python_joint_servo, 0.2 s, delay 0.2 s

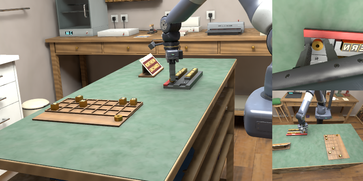R joints 27 51 74 0 55 128, 528 -234 905, 0 0 -100, 43 -90 0, 33. Torso joints 541. Base. Camera 13 1096 1243, 45 -86 -26, -89 -45 -6
arm.servo_j([0.464, 0.896, 1.289, 0.000, 0.960, 2.232])
arm.gripper.move(0.033)
torso.move(0.541)
base.move(0.000, 0.000, 0.000)

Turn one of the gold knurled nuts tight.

arm.servo_j([0.466, 0.894, 1.292, 0.005, 0.958, 1.381])
